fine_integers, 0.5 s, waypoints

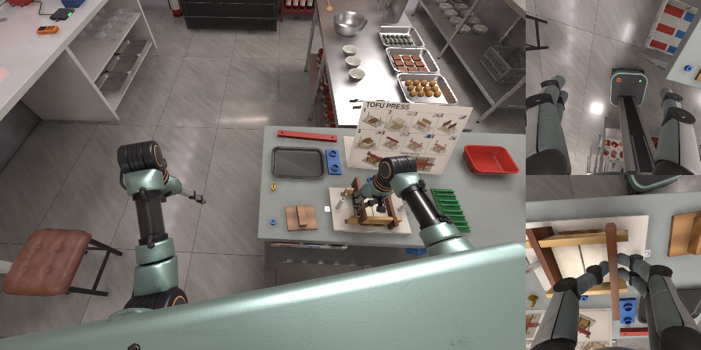R 400 -428 927, 0 3 -100, 22 97 3, 6, tips 0 -12 145, 12 11 146, -12 11 146. L 448 194 1056, 0 0 -100, 0 -100 0, 126, tips 0 75 145, 12 -74 147, -12 -74 147. Base. Camera 121 -13 1689, 52 -9 -85, -17 -99 0
40029,-42807,92731,-3484,-31212,-497,614,0,-1210,14481,1151,1111,14613,-1151,1116,14622,44832,19363,105605,-31405,-2,33,12610,0,7513,14545,1151,-7406,14654,-1152,-7406,14654,0,0,0

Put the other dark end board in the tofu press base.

40068,-42749,88875,-3515,-31252,-606,0,0,750,13465,1151,-482,13937,-1152,-477,13868,44834,19364,105605,-31412,-1,31,12610,0,7516,14543,1151,-7410,14652,-1152,-7410,14652,4,0,2
